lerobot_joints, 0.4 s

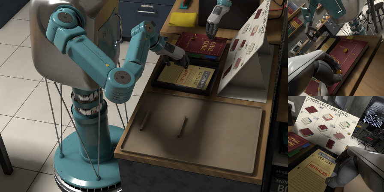R joints 76 31 -82 131 31 -89 104, 436 -21 103, 2 33 -94, 100 -6 0, 37, tips 15 11 124, 15 82 126, 6 43 74. L joints 83 49 -83 62 119 -85 -99, 516 325 47, -1 1 -100, 30 95 1, 14, tips 16 -33 124, 23 -63 125, 6 -61 124. Torso joints 255. Base. Camera 806 -1446 1143, -27 73 -63, 95 30 -5
{"right_j1.pos": 75.5, "right_j2.pos": 30.8, "right_j3.pos": -82.0, "right_j4.pos": 130.7, "right_j5.pos": 31.1, "right_j6.pos": -88.6, "right_j7.pos": 103.5, "right_grip.pos": 38, "right_thumb_x.pos": 15.4, "right_thumb_y.pos": 11.1, "right_thumb_z.pos": 124.4, "right_index_x.pos": 15.4, "right_index_y.pos": 82.1, "right_index_z.pos": 125.7, "right_middle_x.pos": 6.4, "right_middle_y.pos": 43.5, "right_middle_z.pos": 74.1, "left_j1.pos": 83.1, "left_j2.pos": 49.4, "left_j3.pos": -82.7, "left_j4.pos": 62.4, "left_j5.pos": 119.4, "left_j6.pos": -85.4, "left_j7.pos": -99.3, "left_grip.pos": 14, "left_thumb_x.pos": 15.7, "left_thumb_y.pos": -33.1, "left_thumb_z.pos": 123.6, "left_index_x.pos": 23.1, "left_index_y.pos": -62.5, "left_index_z.pos": 124.9, "left_middle_x.pos": 6.2, "left_middle_y.pos": -60.8, "left_middle_z.pos": 124.5, "t1.pos": 255.2, "forward.pos": 0.0, "left.pos": 0.0, "turn_left.pos": 0.0}

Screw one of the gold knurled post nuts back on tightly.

{"right_j1.pos": 75.5, "right_j2.pos": 30.7, "right_j3.pos": -82.1, "right_j4.pos": 130.6, "right_j5.pos": 31.0, "right_j6.pos": -88.6, "right_j7.pos": 103.5, "right_grip.pos": 38, "right_thumb_x.pos": 15.9, "right_thumb_y.pos": 11.0, "right_thumb_z.pos": 124.4, "right_index_x.pos": 15.5, "right_index_y.pos": 82.6, "right_index_z.pos": 125.9, "right_middle_x.pos": 6.3, "right_middle_y.pos": 43.6, "right_middle_z.pos": 73.8, "left_j1.pos": 80.6, "left_j2.pos": 67.4, "left_j3.pos": -85.3, "left_j4.pos": 91.3, "left_j5.pos": 109.0, "left_j6.pos": -48.8, "left_j7.pos": -46.9, "left_grip.pos": 10, "left_thumb_x.pos": 15.7, "left_thumb_y.pos": -37.5, "left_thumb_z.pos": 122.8, "left_index_x.pos": 23.1, "left_index_y.pos": -60.5, "left_index_z.pos": 124.9, "left_middle_x.pos": 6.2, "left_middle_y.pos": -58.9, "left_middle_z.pos": 124.7, "t1.pos": 255.5, "forward.pos": -0.1, "left.pos": 0.0, "turn_left.pos": 0.0}
